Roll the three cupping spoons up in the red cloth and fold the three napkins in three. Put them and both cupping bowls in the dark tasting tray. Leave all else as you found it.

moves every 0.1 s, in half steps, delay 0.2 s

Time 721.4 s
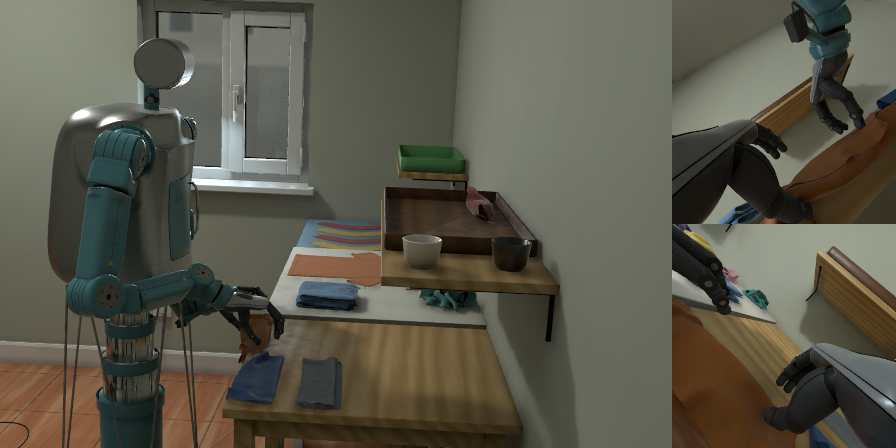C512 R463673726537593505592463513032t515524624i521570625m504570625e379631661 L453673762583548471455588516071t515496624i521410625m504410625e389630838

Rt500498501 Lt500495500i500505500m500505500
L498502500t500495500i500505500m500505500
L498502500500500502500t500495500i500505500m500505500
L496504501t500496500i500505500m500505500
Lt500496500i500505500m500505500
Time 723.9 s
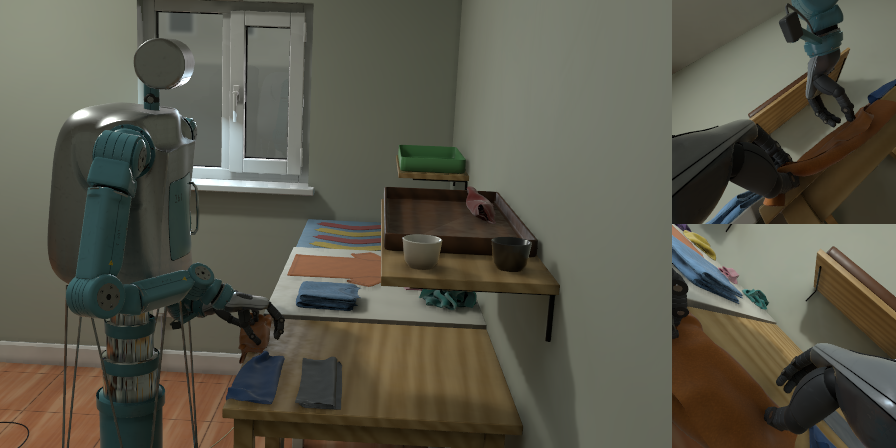C512 R463673726537593505592463513032t515523624i521570625m504570625e379631661 L450677763581553474450585516002t515464625i522450625m504444625e387630837

Rt500498500 Lt500496499i499501500m500505500
Lm500506500
Lt500491498i499505499m500502499
Lt501483495i499510496m500504497
Lt502475491i498514494m501506496
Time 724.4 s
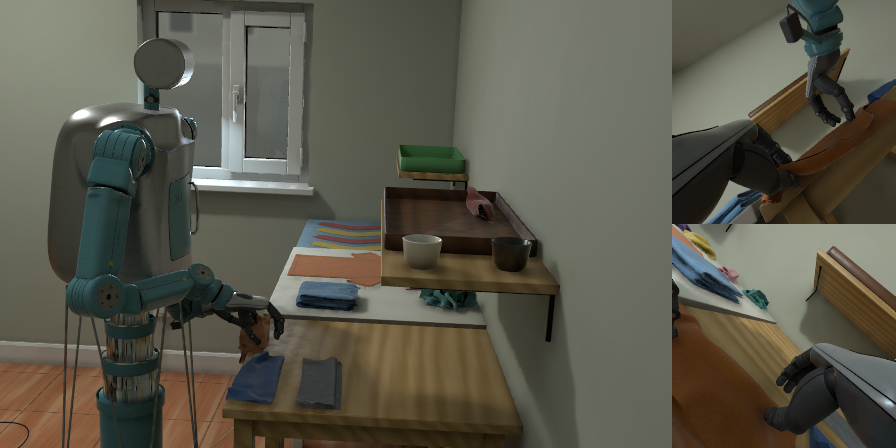C512 R463673726537593505592463513032t515524624i521570625m504570625e379631661 L450677763581553474450585516000t515463626i521449626m504450626e387630837

Lt502475490i498516493m501507496
hold
Rt501498501
hold
Rt501499501
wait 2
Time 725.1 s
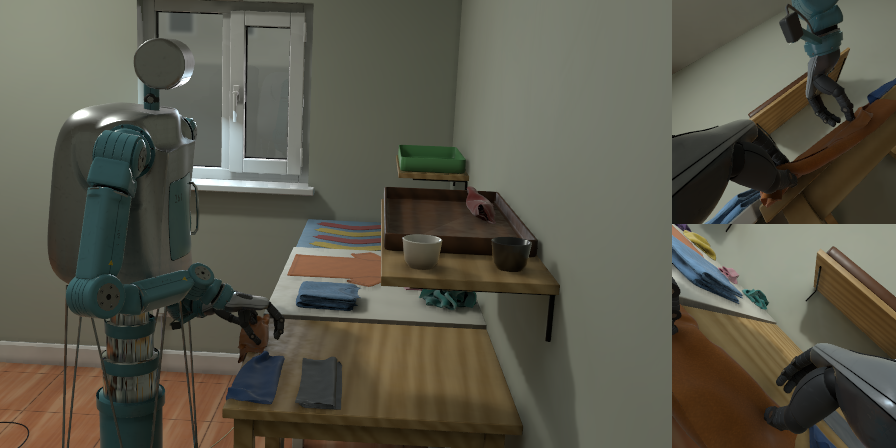C512 R463673726537593505592463513031t515524625i521570625m504570625e379631661 L450677763581553474450585516000t513461625i517448626m505449626e387630837

Rt500498500
hold
hold
hold
hold
hold
hold
hold
hold
hold
Rt500497500
hold
hold
hold
Rt500498501
hold
hold
hold
hold
hold
hold
hold
hold
hold
hold
hold
hold
Rt499497500
hold
hold
hold
hold
Rt500498500
hold
hold
hold
hold
hold
Rt500498501
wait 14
Rt500497500
hold
hold
hold
hold
hold
hold
hold
hold
Rt500498500
hold
hold
hold
Rt500498501
hold
hold
hold
hold
hold
hold
hold
hold
hold
hold
R502492502500498498500t500494500i500503500m500503500
R503482504501498496500t500487500i500509500m500509500
R503472506501496496500t500483499i500514500m500514500
R501468506501496496500t500489500
R499470504501494494500t500495500
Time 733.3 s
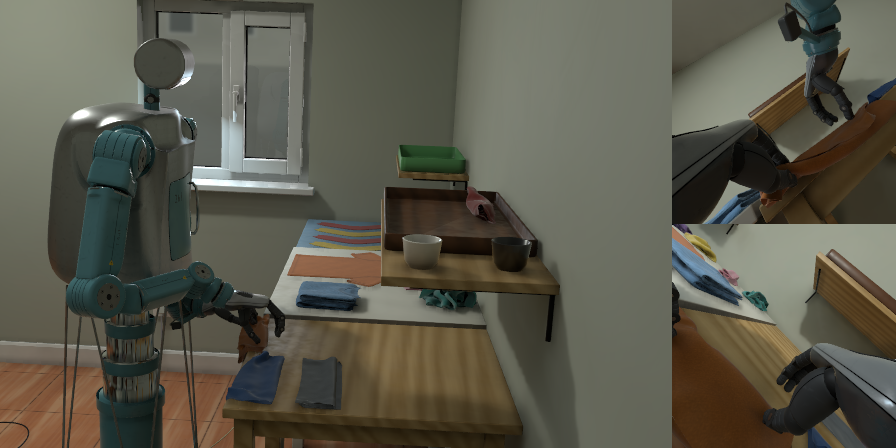C512 R464671726538592505591462514041t515518625i521574625m504574625e379631661 L450677763581553474450585516000t513461625i517448626m505449626e387630837

R494478503503494490500
R484488500504492485500t500501500i500501500
R470492500506490483500
R458494500505488481500
R450496501505490481500e451480479
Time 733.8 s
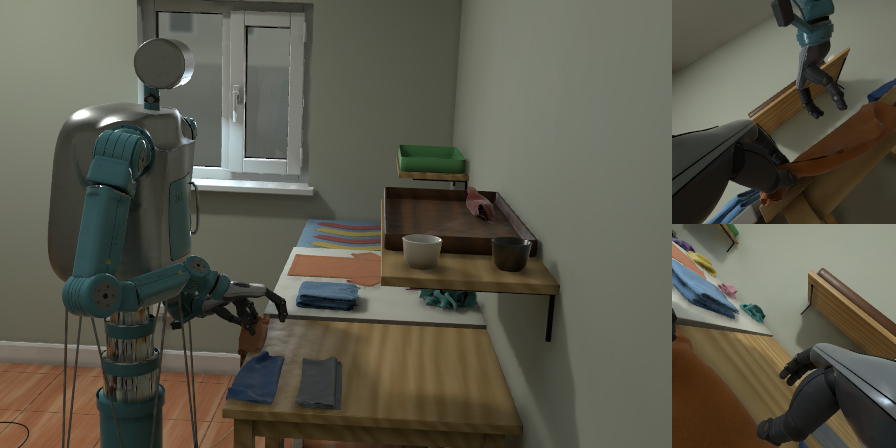C512 R463665727543590509588456517062t515507624i521585625m504585625e377629658 L450677763581553474450585516000t513461625i517448626m505449626e387630837

R449500499503490481500
R453502498503490481500
R459508498505490479500
R463516497507490479500
R467528496509490479500
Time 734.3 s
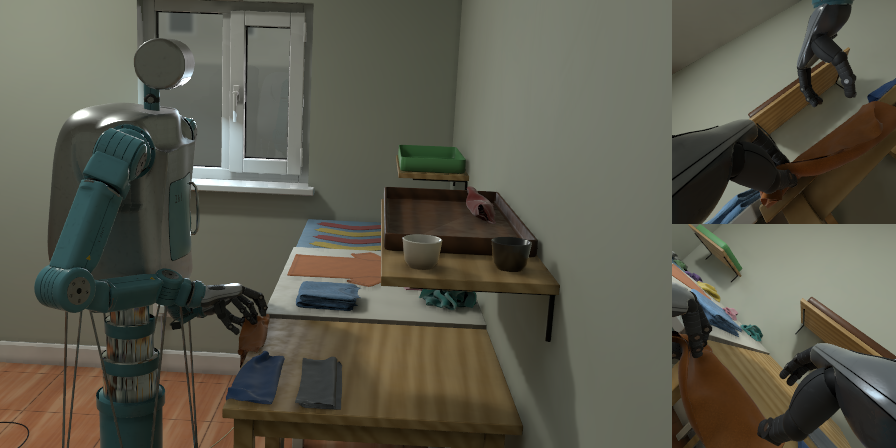C512 R451663727557580518577440524062t515508624i521585625m504585625e364624653 L450677763581553474450585516000t513461625i517448626m505449626e387630837

R473534496509490477500
R481538495509492477500
R490540497509494477500
R500544500511498476500
R506544501511500478500
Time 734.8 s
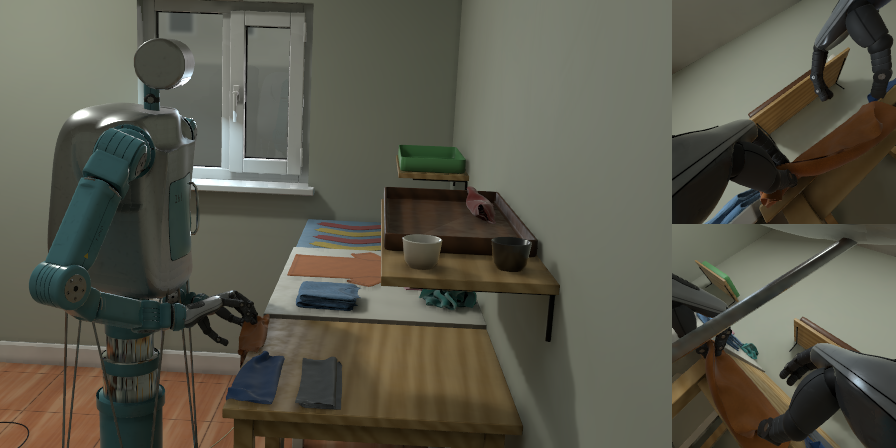C512 R444669727569567527562426525062t515508624i521585625m504585625e365623650 L450677763581553474450585516000t513461625i517448626m505449626e387630837

R512538500509502481500
R518530501508506483500
R527520506506510485500
R534512509504512487500
R536506509501512492500
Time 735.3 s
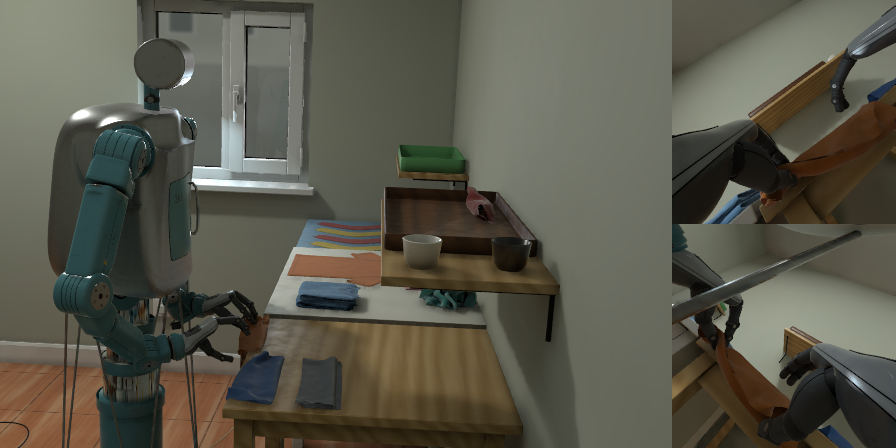C512 R445679727581549533546413518062t515508624i521585625m504585625e374629659 L450677763581553474450585516000t513461625i517448626m505449626e387630837

R535502505501510496500
R527500502502508498500
R516498502500508498500
R508494501
R502490502
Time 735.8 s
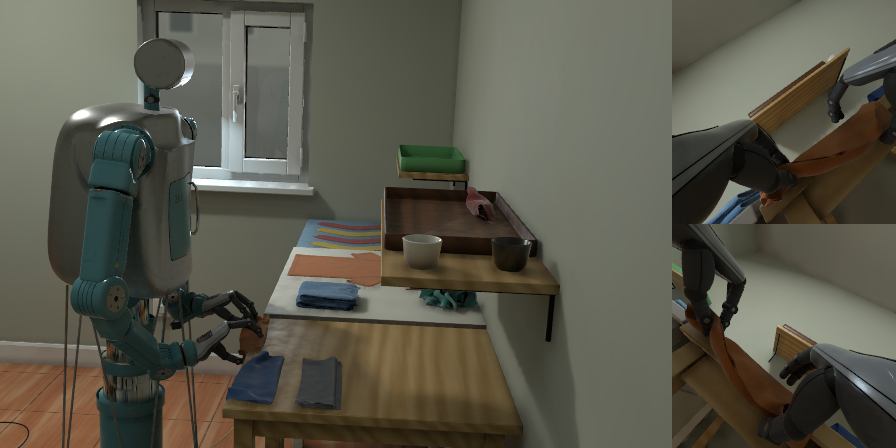C512 R454681728588540526539408511062t515508624i521585625m504585625e379633668 L450677763581553474450585516000t513461625i517448626m505449626e387630837

R500492500
hold
hold
hold
hold
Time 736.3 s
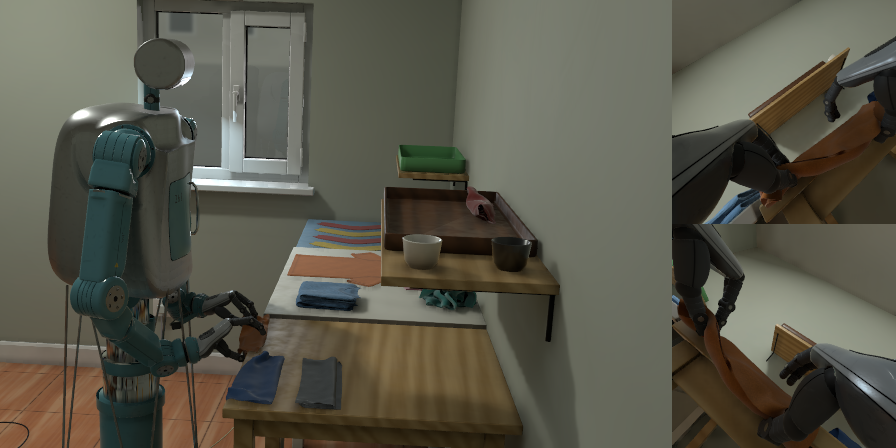C512 R455679728588540524539408511062t515508624i521585625m504585625e379633668 L450677763581553474450585516000t513461625i517448626m505449626e387630837

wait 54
R496500501
R490500501
R486500500
R486498500
R486498502
R486498502
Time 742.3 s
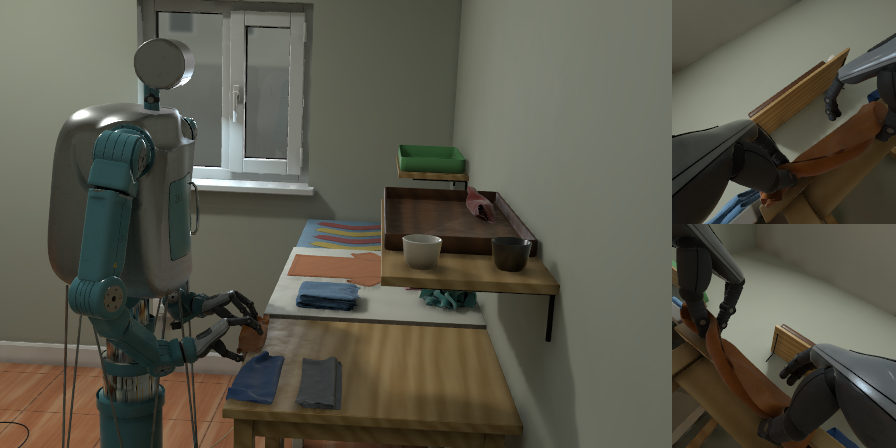C512 R454679728588540524539408511062t515508624i521585625m504585625e378633668 L450677763581553474450585516000t513461625i517448626m505449626e387630837

R486496502500498500500
R488492502
R490488499500498500500
R490488499
R492488501500498502500
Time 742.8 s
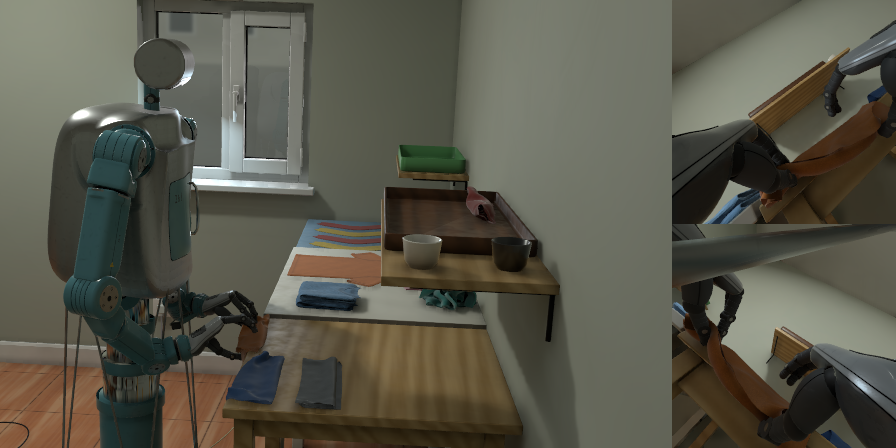C512 R450678729588540525539408511062t515508624i521585625m504585625e376632666 L450677763581553474450585516000t513461625i517448626m505449626e387630837

R494486501
R496486501
R496488501
R498490500500500502500
R500494500
